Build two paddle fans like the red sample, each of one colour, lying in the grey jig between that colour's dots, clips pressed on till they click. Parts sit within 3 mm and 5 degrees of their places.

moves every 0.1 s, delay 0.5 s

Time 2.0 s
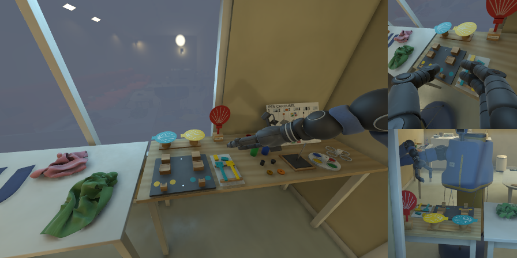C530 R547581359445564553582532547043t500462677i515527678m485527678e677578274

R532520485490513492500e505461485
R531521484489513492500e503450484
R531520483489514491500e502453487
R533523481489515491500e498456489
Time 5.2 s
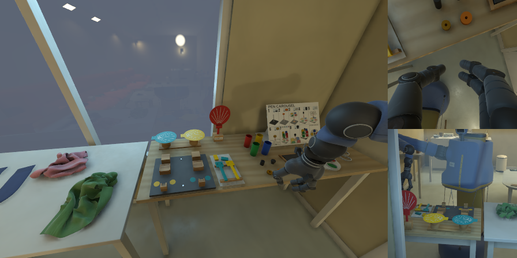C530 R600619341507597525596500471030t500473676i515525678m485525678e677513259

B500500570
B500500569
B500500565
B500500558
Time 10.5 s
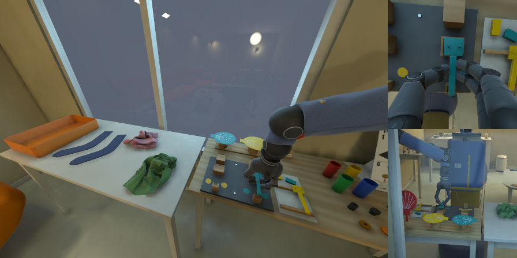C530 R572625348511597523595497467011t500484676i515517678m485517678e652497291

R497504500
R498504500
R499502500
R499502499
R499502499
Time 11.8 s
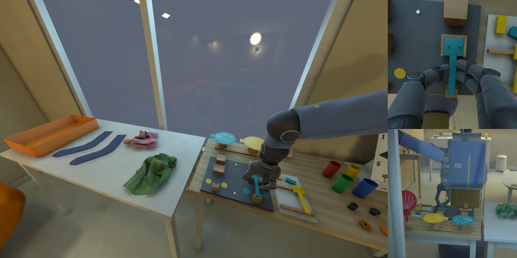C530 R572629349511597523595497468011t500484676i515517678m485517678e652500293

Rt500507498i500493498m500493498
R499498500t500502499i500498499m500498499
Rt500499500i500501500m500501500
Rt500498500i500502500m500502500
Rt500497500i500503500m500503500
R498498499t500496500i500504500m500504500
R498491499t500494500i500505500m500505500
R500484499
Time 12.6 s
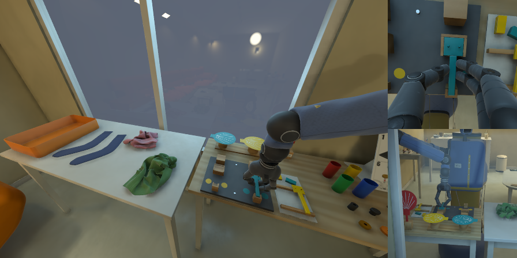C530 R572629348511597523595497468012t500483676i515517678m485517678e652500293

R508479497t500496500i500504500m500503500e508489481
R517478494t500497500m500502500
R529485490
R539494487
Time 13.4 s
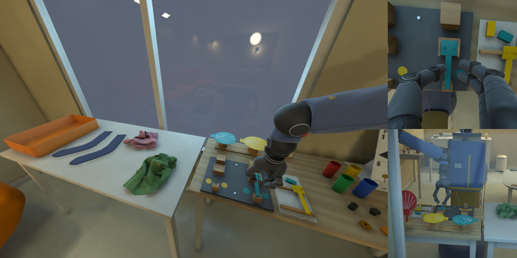C530 R576621347511597523595497468028t500474676i515525678m485524678e655495285

R538501487501500500500e525519453
R533501489501500500500e519518460
R525505491e514517472
R517510493
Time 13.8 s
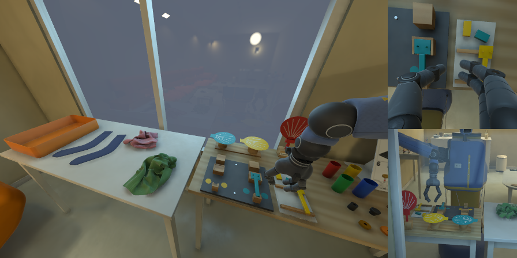C530 R594620341509597524595499469030t500473676i515526678m485525678e669500265

R508511497
R502509499
R499504500
hold
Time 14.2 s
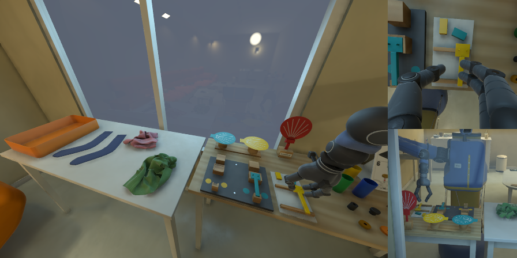C530 R611621336508597525595500469030t500473676i515526678m485525678e680508245

R499499499
hold
hold
hold
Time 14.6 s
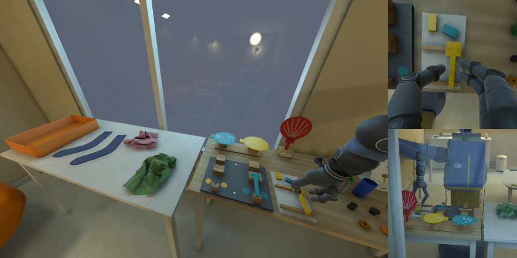C530 R617626334508597525595500469030t500473676i515526678m485525678e683513241

hold
hold
R498499500
hold
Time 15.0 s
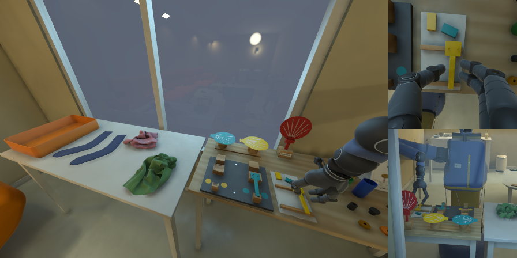C530 R617626334508597525595500469030t500473676i515526678m485525678e683513241

R498498500
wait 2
R499504499
R499510499
R499514500
R499513500
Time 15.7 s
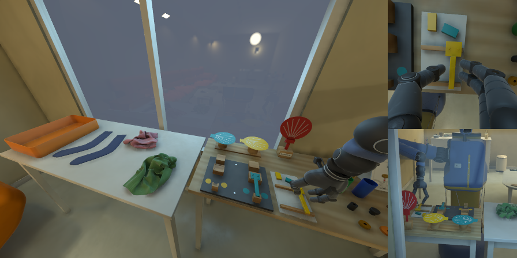C530 R616626334508597525595500469030t500473676i515526678m485525678e683513242

R498510499e502505500
R498505499t500503500i500496500m500496500
R499501500t500504500
Rt500504500i500496500m500496500
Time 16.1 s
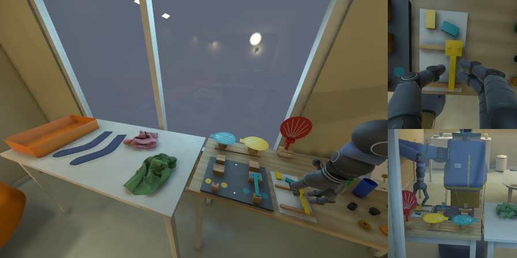C530 R616629334508597524595500469030t500473676i515526678m485525678e683514242

Rt500504500i500495500m500496500
Rt500504500m500496500
Rt500504500i500496500m500496500
Rt500504500i500495500m500496500
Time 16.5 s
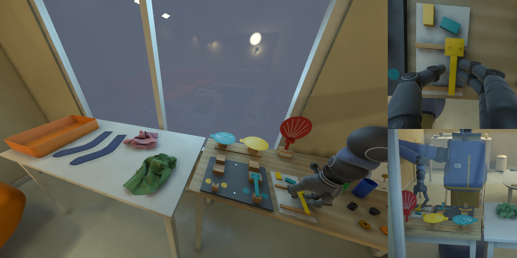C530 R616634334508597525595500469027t500474676i515524678m485524678e683516244

Rt500504500m500496500
Rt500499500i500500501m500499500
Rt500503499i500498499m500497499
Rt500508496i500494497m500494497
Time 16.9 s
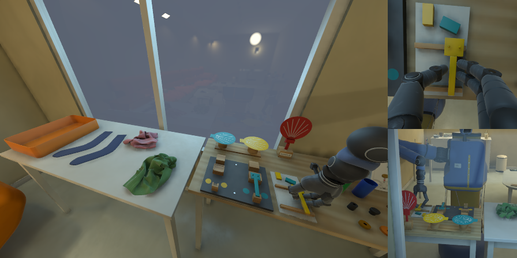C530 R616634334508597525595500469017t500479676i515519678m485519678e683516244

Rt500512495i500491496m500492497
hold
hold
R498490500m500492497
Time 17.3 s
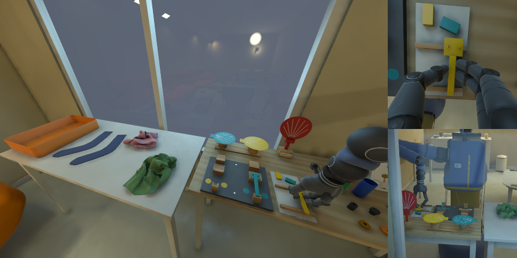C530 R616634334508597525595500469014t500480677i515517679m485517678e683516244

R495481500
R484472504
R471469509
R460476513e479474535
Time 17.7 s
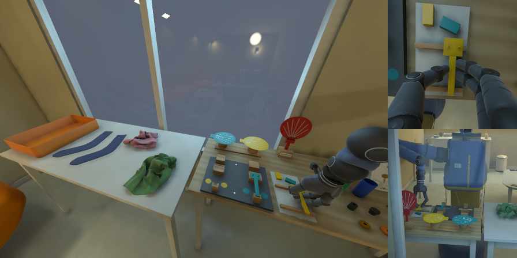C530 R616634334508597525595500469011t500482676i515516678m485516678e683516244

R453487515e474475544
R449494516
R449496516500500499500
R450496515e466485550
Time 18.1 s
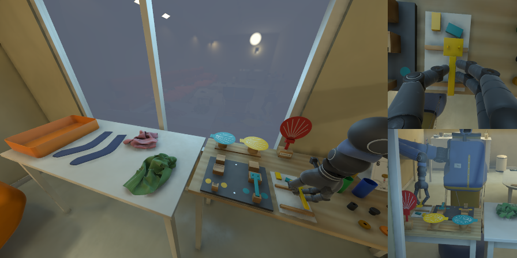C530 R612625336508596525595500469011t500482676i515516678m485516678e681512245

R449496516e465486545
R450496515e465490542
R450496515500499500500e463492541
R450496516e461492540
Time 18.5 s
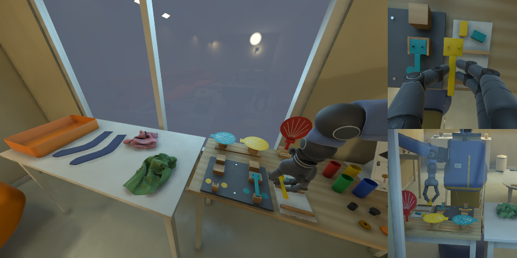C530 R592620342509597524595499469011t500482676i515516678m485516678e670501264

R450496516e460494537
R449496516500500500500e459496536
R450497515e458497533
R452497516500499500500
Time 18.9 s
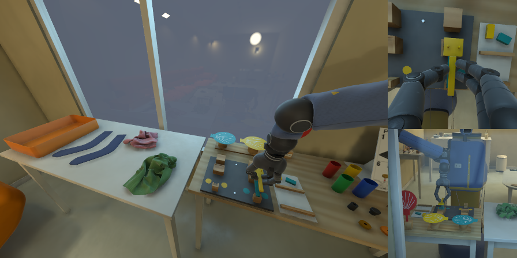C530 R570619349510596524595498469011t500482676i515516678m485516678e653493286

R455499514
R463507511
R473515508501500500500
R485516504
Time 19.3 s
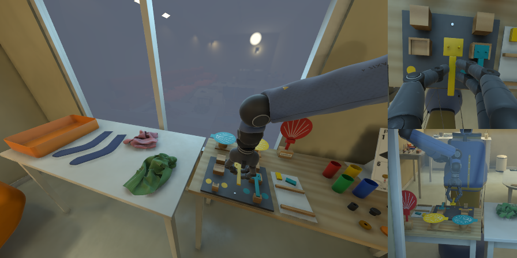C530 R549618356511597524595497469011t500482676i515516678m485516678e634489304

R495511500
R499505499
R499502499
hold
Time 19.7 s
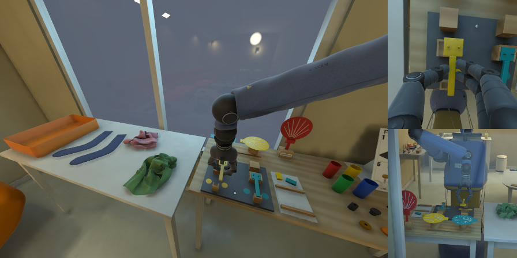C530 R532620362511597523595497470011t500482676i515516678m485516678e617489316

hold
hold
hold
hold
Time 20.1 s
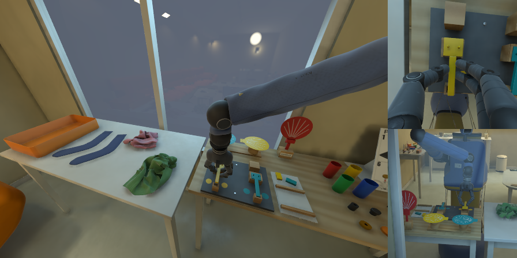C530 R529624363511596524595497470011t500482676i515516678m485516678e613493321

hold
hold
R499499499
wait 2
R499503498500501500500e499501501
R498506498500502500500
R497505499
R498503499
R499502499
R499502500
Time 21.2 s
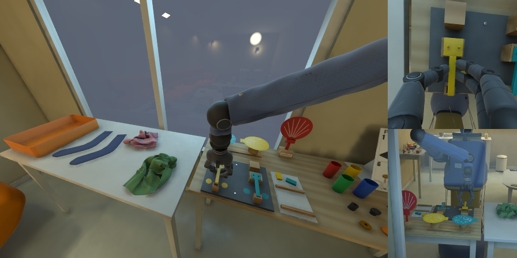C530 R529624363511596524595497470011t500482676i515516678m485516678e613493321

R499502500
R499503500
R499502499
R499501499
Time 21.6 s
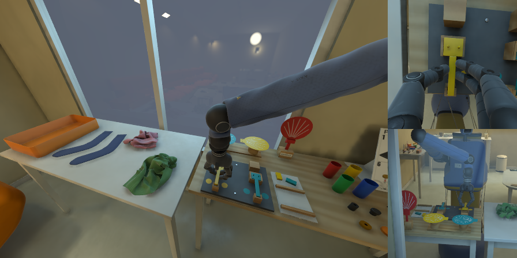C530 R529627362511596524595497468011t500482676i515516678m485516678e612494322

hold
hold
R499499499
R499498499
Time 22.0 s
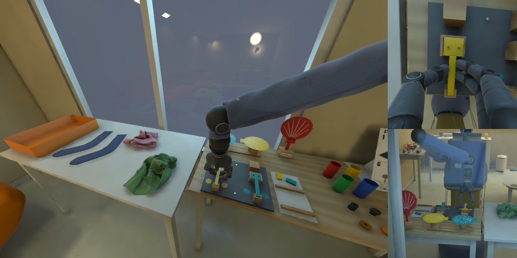C530 R529628363511596524595497468011t500482676i515516677m485516677e612495323

R498498500500499500500
hold
R498500499
R499501499
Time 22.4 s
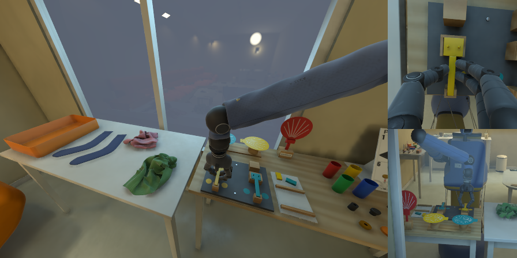C530 R529629363511596524595497468011t500482676i515516677m485516677e612495323

hold
R499500500
hold
hold
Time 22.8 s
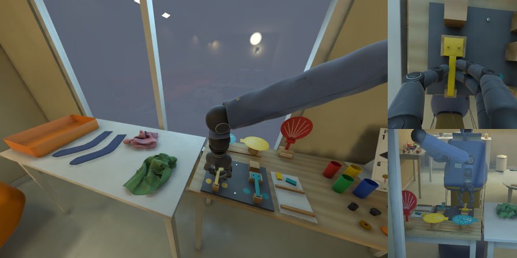C530 R529628363511596524595497469011t500482676i515516677m485516677e612495323

hold
R499499499t500505499i500496499m500496499
R499498499t500499500i500499500m500499500
Rt500499500i500501500m500501500
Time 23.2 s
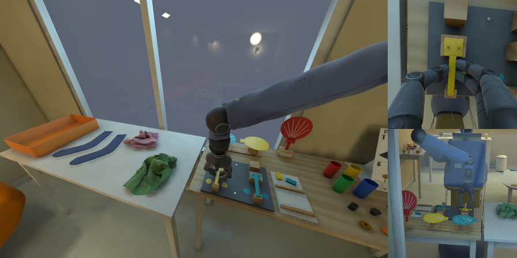C530 R529629363511596524595497469011t500482676i515516677m485516677e612495323

Rt500498500i500503500m500503500
Rt500497500i500504500m500504500
R499498500t500495500i500506500m500506500
R499491499i500505500m500505500
R499482500t500497500i500504500m500504500
R501477507
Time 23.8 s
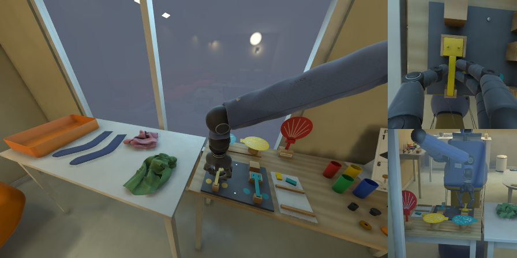C530 R529629363511596524595497469014t500480676i515517678m485517678e612495323

R503477513t500495500i500505500m500505500
R504484515503503499500t500487500i500512500m500513500
R504491516506507498500t500480500i500520500m500520500
R506493524510509498500t500475500i500525500m500525500e488494502
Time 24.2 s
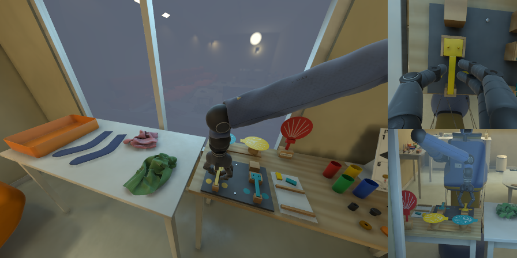C530 R529626362511596524595497469025t500476676i515523678m485523678e612494322

R509492535512511498500t500474500i500527500m500527500
R511491540513512498500t500473500i500528500m500528500e487496504
R513492544513513498500t500473500i500528500m500528500e476485501
R514491547512514498500t500472500i500525500m500525500e473484502
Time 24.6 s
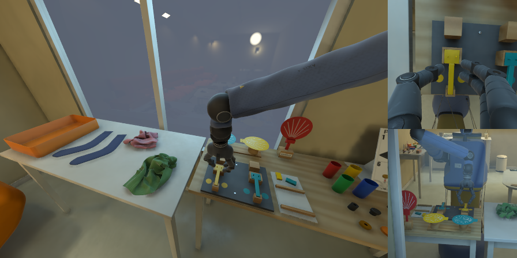C530 R530618368512596526594497466042t500467676i515531678m485531678e613490319

R513489548510515499500t500478500i500522500m500521500e478496507
R514489548506517499500i500514499m500514499
R515490549503518498500t500495499
R513491547501517498500t500499500e463503514
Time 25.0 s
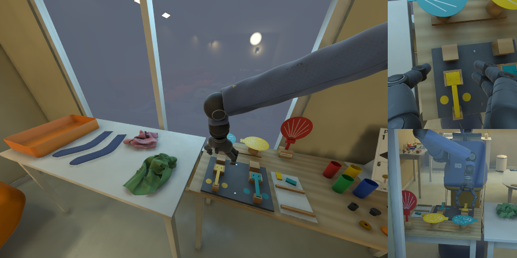C530 R535615384520590539587502450107t500435677i515564679m485564679e608487320

R511490545499517498500e454498513
R510489542498516497500e451502514
R509491537498515497500e450505514
R507494529499513497500e456509513
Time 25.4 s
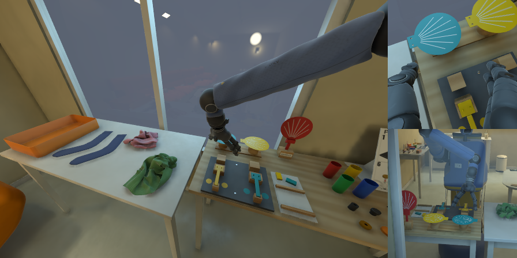C530 R543611405532585542572507431152t500409677i515590678m485590678e597484323

R505495521499511497500
R504501515500507498500
R504506514501503499500
R502509508
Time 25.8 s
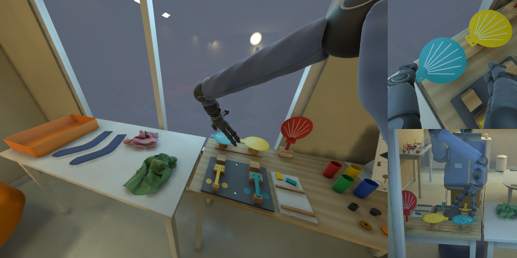C530 R549608424544585530553502415152t500408677i515590678m485590678e580484328

R500508502
R499505499
R499502499
hold
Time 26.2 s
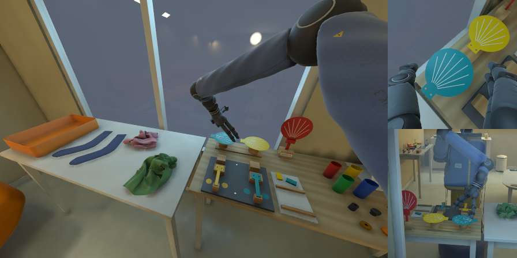C530 R552608433550584521540500409152t500408677i515591678m485590678e566489333

hold
hold
R499506499
R499515499
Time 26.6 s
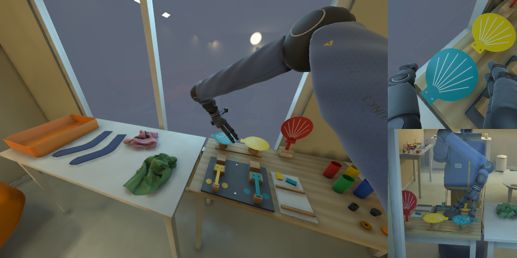C530 R552611434550584522540500409152t500408677i515591678m485590678e565492335

R499520500
R499520500
R499515499
R499508499500500500500t500504500i500496500m500495500
R499502499t500512500i500488500m500488500
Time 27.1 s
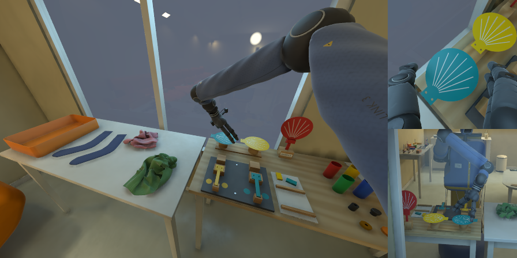C530 R552612435550584522540500409152t500408677i515591678m485590678e565493335

Ri500488500m500488500
Rt500510500i500489500m500489500
Rt500499501i500500501m500501501
Rt500502503i500498502m500500502
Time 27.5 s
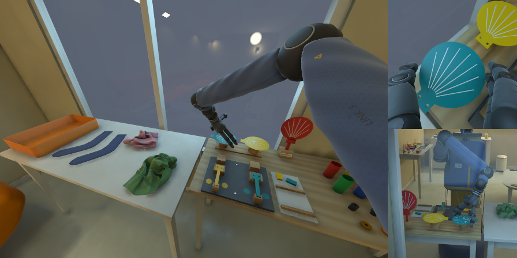C530 R552621434550584522540500408152t500408677i515591678m485590678e565498337

Rt500505503i500497502m500499502
Rt500507502i500494501m500494501
hold
R499498499
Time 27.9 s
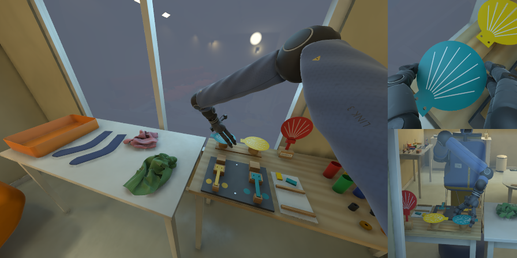C530 R552622434550584522540500408142t500416676i515581677m485580678e565499338

R499490499m500496501
R500479497m500497501
R505467490e505479489
R510462482e512472484
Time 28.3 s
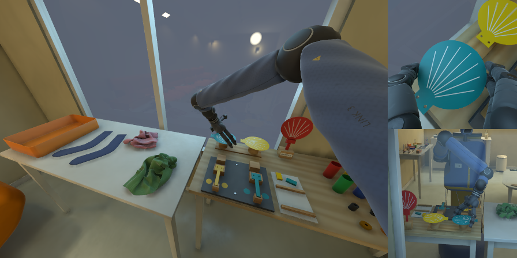C530 R552622435550584522540500408144t500415677i515582678m485582679e565499338

R512470479500499500500
R511483480499496500500
R509493485499490500500
R507495488500485500500
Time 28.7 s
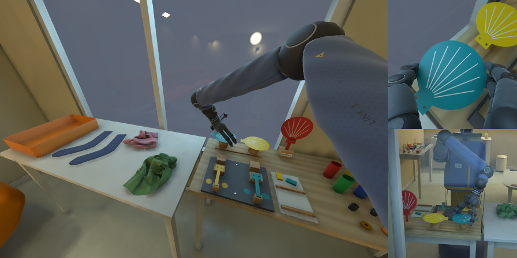C530 R552618434550584522540500408143t500415677i515582678m485580678e566496336

R506496486500483500500
R506495485500482500500
R508497485500481500500
R509498485500481500500
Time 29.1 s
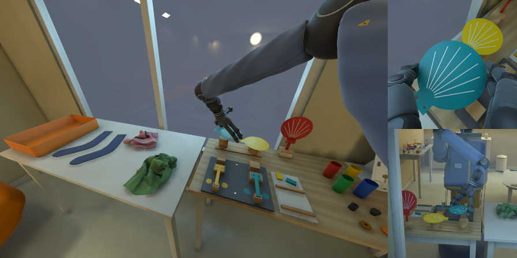C530 R557606426549584524543500410144t500415677i515582678m485581678e573484329

R509498483500481501500e550502482
R510498482500481501500e555508481
R512500481500481500500e551505478
R511501479500481500500
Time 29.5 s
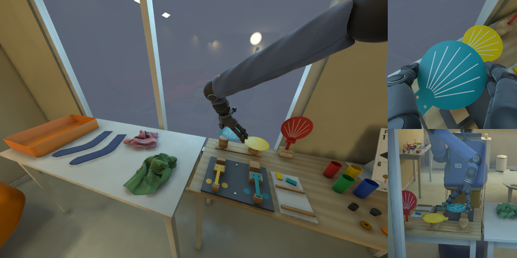C530 R560604421542584535564500424144t500415677i515582678m485581678e586477321

R511500478500482500500
R512501477500481500500
R512501479500481501500
R512502481500482501500
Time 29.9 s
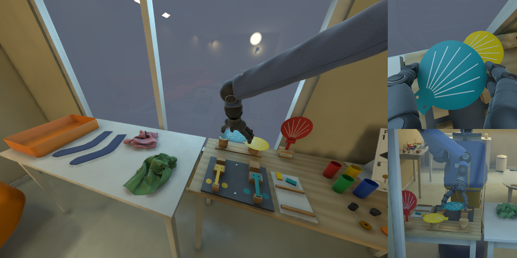C530 R564604414530583546584500446144t500415677i515582678m485581678e606475312

R511503482500481501500e553526470
R509503483499481500500e553533472
R509503485500481500500e549534472
R508504487500481501500e548539472
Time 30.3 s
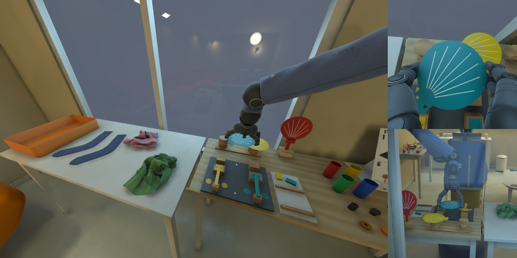C530 R569605405516583553596499472144t500415677i515582678m485581678e625476300

R507503488500481501500e541536473
R507504489500482500500
R505503490500484500500
R505505490500487501500
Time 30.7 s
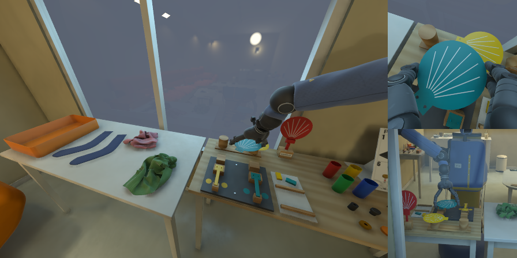C530 R573607397500583556600500500144t500415677i515582678m485581678e646484287

R509512484500493501500
R512521478i500494502
R510529480e514520489
R507532486500500500500e510519496
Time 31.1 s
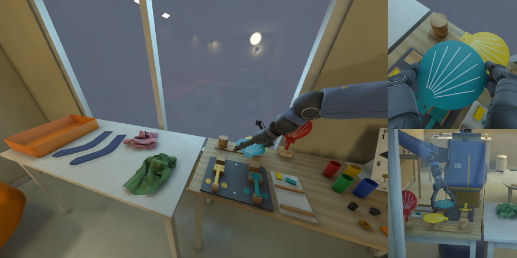C530 R576609392484583554596500529144t500415677i515582678m485581678e662497276

R502525493
R500515497
R499507499
hold
